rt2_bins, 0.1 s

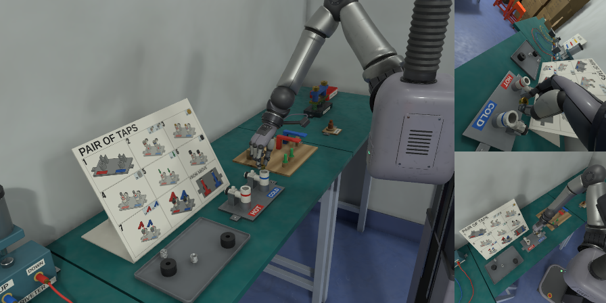R 393 -142 107, 3 3 -100, 48 88 4, 5, tips 12 27 105, 13 53 106, 5 37 56, -8 35 50. Base. Camera 228 861 639, 23 -87 -43, -97 -25 -3

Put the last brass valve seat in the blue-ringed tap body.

0 127 124 125 128 128 128 255 128 128 128 128 128 128 128 128 128 128 128 128 128 128 128
